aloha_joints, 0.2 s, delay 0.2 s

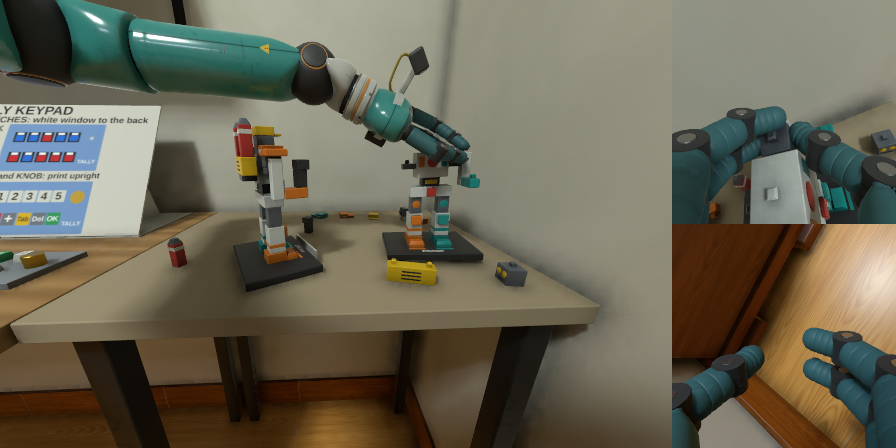R joints 41 -11 146 43 86 24 89, -127 -243 275, -62 -1 -78, 52 74 -42, 25, tips 0 -22 145, 12 21 147, -12 21 147. L joints 102 61 -71 103 -71 24 -139, 572 -48 942, 25 -87 -43, -92 -7 -39, 7, tips 0 11 144, 12 -7 144, -12 -18 148. Torso joints 371. Base. Head 16 17. Camera 183 26 938, 92 27 -29, 28 -96 0
[1.777, 1.066, -1.233, 1.797, -1.240, 0.424, -2.420, 0.05, 0.000, 0.011, 0.144, 0.012, -0.007, 0.144, -0.012, -0.018, 0.148, 0.716, -0.199, 2.550, 0.755, 1.499, 0.411, 1.548, 0.20, 0.000, -0.022, 0.145, 0.012, 0.021, 0.147, -0.012, 0.021, 0.147, 0.371, 0.000, 0.000, 0.000, 0.283, 0.299]

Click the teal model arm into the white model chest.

[1.758, 1.061, -1.231, 1.795, -1.243, 0.415, -2.436, 0.04, 0.000, 0.013, 0.144, 0.012, -0.008, 0.143, -0.012, -0.019, 0.148, 0.716, -0.200, 2.549, 0.755, 1.498, 0.411, 1.549, 0.20, 0.000, -0.021, 0.146, 0.012, 0.021, 0.147, -0.012, 0.021, 0.147, 0.371, 0.000, 0.000, 0.000, 0.282, 0.300]
